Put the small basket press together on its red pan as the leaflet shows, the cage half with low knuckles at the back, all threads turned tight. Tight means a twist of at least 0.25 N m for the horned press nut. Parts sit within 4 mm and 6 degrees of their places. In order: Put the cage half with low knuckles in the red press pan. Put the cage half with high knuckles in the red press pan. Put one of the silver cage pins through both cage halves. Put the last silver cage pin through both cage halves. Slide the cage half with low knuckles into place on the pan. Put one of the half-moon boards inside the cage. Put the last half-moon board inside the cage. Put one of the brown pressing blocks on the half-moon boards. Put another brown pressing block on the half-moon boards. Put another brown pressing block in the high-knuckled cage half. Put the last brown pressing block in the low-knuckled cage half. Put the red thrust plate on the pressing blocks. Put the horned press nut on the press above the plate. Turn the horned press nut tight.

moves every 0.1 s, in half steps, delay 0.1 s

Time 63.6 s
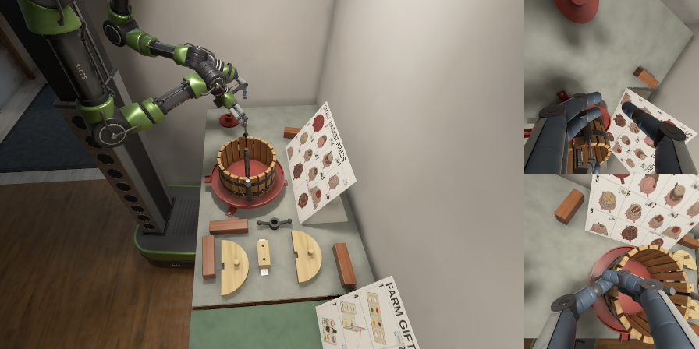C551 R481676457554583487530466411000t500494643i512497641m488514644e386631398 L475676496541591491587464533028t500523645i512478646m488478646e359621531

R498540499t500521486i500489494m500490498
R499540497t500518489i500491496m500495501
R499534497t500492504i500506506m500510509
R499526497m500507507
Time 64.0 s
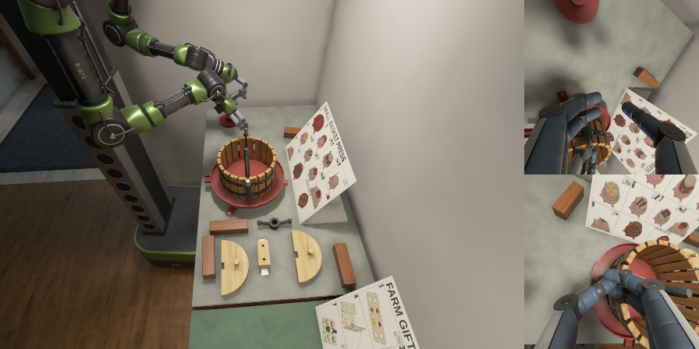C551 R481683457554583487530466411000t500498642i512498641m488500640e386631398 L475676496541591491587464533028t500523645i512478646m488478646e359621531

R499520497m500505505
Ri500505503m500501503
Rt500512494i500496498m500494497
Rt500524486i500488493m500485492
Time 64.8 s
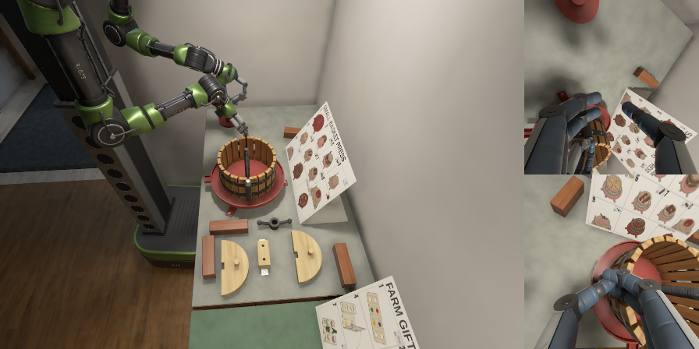C551 R481686457554583487531466411000t500499641i512495642m488500643e386631398 L475676496541591491587464533028t500523645i512478646m488478646e359621531

Rt500514492i500492496m500491495
Rt500511494i500494497m500494496
Rt500508497i500497499m500496499
Rt500504499i500499500m500499500
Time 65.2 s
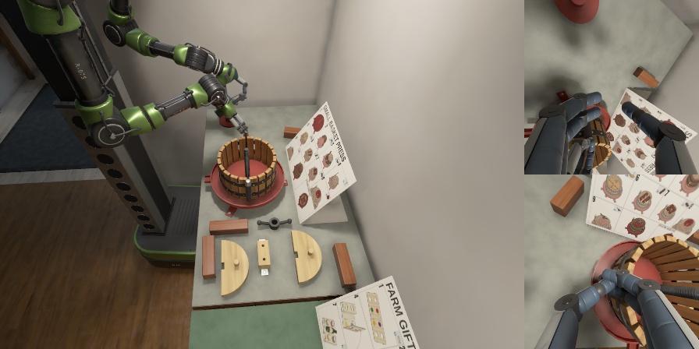C551 R480686457554583487531466411000t500498642i512496643m488501644e386631398 L475676496541591491587464533028t500523645i512478646m488478646e359621531

Rt500502499i500502501m500501500
Rt500491501i500513502m500510501
Rt500480502i500525503m500520502
Rt500476502i500523503m500523502
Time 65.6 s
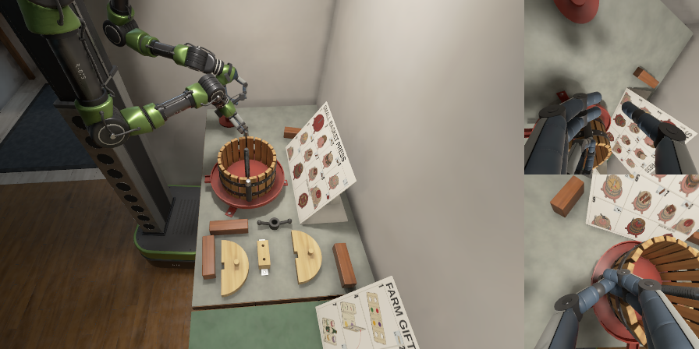C551 R480686457554583487530466411000t500496642i512499643m488504644e386631398 L475676496541591491587464533028t500523645i512478646m488478646e359621531

Ri500525505m500522503
Rt500490501i500527505m500517502
Ri500530505m500508501
Rt500499500i500532505m500501500
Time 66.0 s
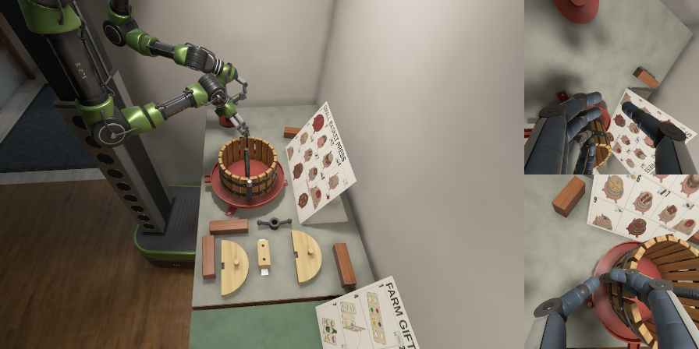C551 R480686458554583487531466411027t500473645i512508641m488528647e386631398 L475676497541591491587464533028t500523645i512478646m488478646e359621531

R500494489i500534506m500497500
R499486491i500530505m500495500
R500468485504500500500t500501500i500527504m500492499
R498446473512500498500i500508501
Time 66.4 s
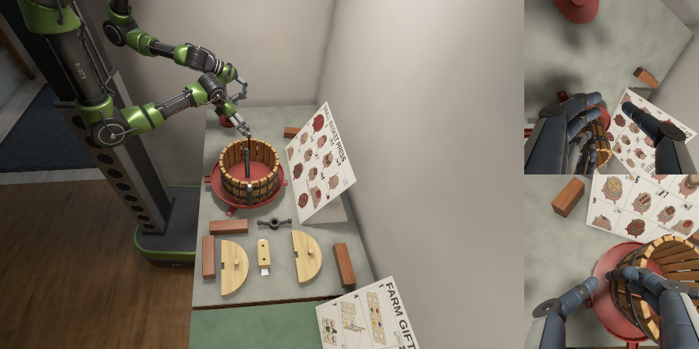C551 R481684457554583487531466411042t500473645i512537647m488527647e386631398 L475676496541591491587464532028t500523645i512478646m488478646e359621531

R496438447522498494500i500488500m500499500
R490446416535496493500i500483499
R490460390543496489500i500485499
R493470379546498488500
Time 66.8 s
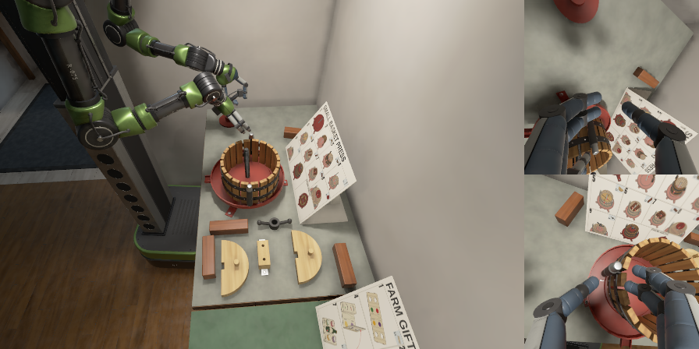C551 R480675447556583501532479407037t500474645i512531647m488525647e373629396 L475676496541591491587464533028t500523645i512478646m488478646e359621531

R499478374539504488500
R508488374530508489500
R515498372518512492500
R523506373507516494500
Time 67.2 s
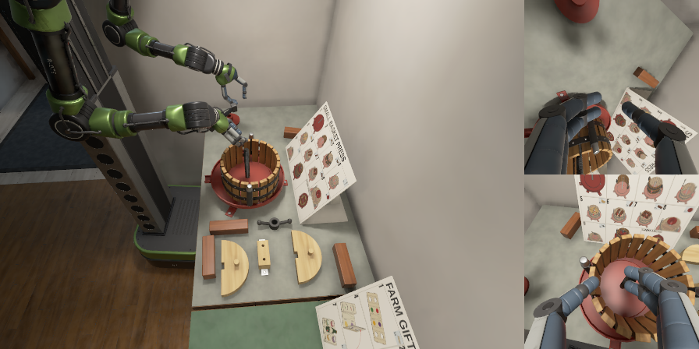C551 R480671426562576518529499404034t500474645i512526647m488525647e365627407 L475676496541591491587463533028t500523645i512478646m488478646e359621531

R526512375495520496500
R532516377486522497500
R534522378481526499500
R538524379477528499500
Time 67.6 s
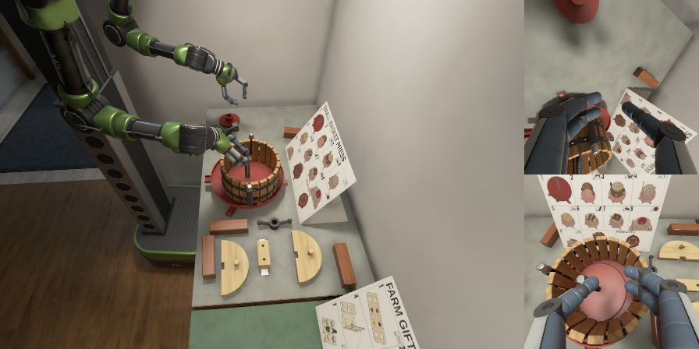C551 R485673404566575510518497402034t500474645i512526647m488525647e372628412 L475676496541591491587464533028t500523645i512478646m488478646e359621531

R536526379474530500500
R536526379471528501500
R529528378474526505500
R522526375477522510500
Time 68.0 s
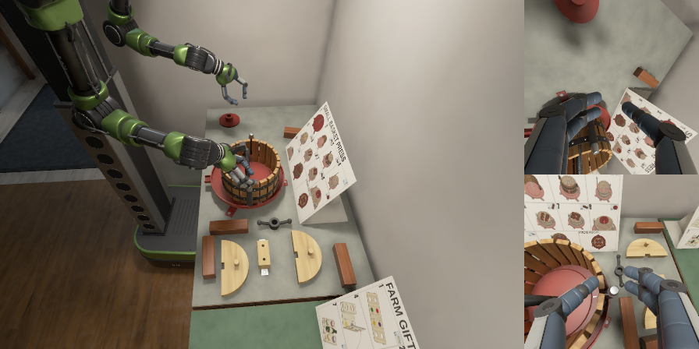C551 R491677382565575488502482402034t500474645i512525647m488525647e379630410 L475676496541591491587464533028t500523645i512478646m488478646e359621531

R509526374481518520500
R497524374485514531500
R480520378494506543500
R464516384504500555500
